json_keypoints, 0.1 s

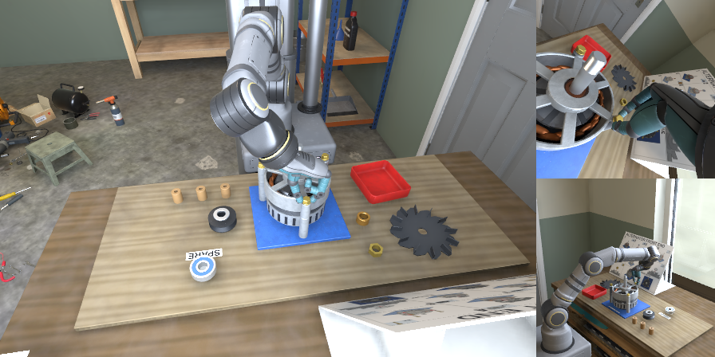R 535 -7 129, 0 0 -100, 16 99 0, 4, tips 13 27 105, 14 50 105, 6 38 53. Base. Camera 913 -127 527, -74 10 -67, 14 99 -1
{"arm": {"points": [535.8, -6.5, 248.6, 533.3, -18.7, 128.7, 537.1, 5.4, 128.6], "thumb": [13.3, 26.9, 105.0], "index": [13.5, 50.1, 105.4], "middle": [5.8, 37.7, 52.8]}, "base": [0.0, 0.0, 0.000]}

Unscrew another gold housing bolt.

{"arm": {"points": [534.8, -6.1, 252.4, 525.2, -16.2, 132.5, 544.2, 2.6, 132.3], "thumb": [13.8, 25.0, 105.0], "index": [13.0, 52.0, 105.4], "middle": [5.7, 37.2, 53.5]}, "base": [-0.1, -0.1, 0.000]}
